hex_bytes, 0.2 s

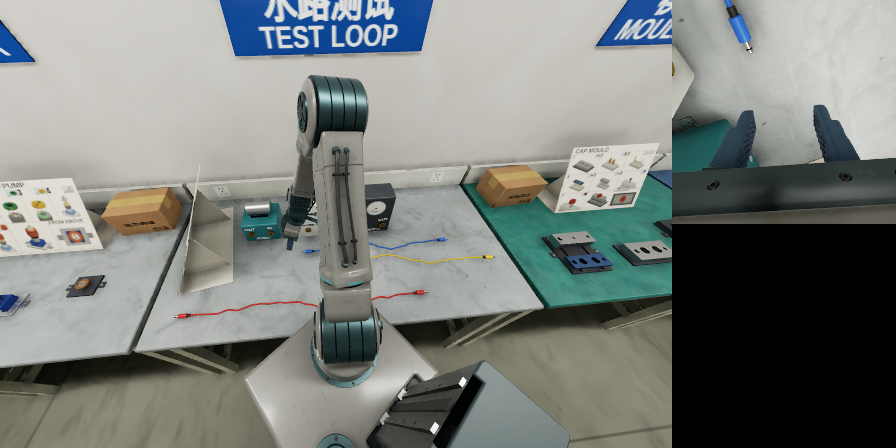R -166 681 491, -26 96 -5, -11 -8 -99, 52. Base. Head -42 50. Camera 805, 0 77 64, 100 0 0

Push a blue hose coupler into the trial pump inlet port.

98D78587B8177C769487F800800800800800
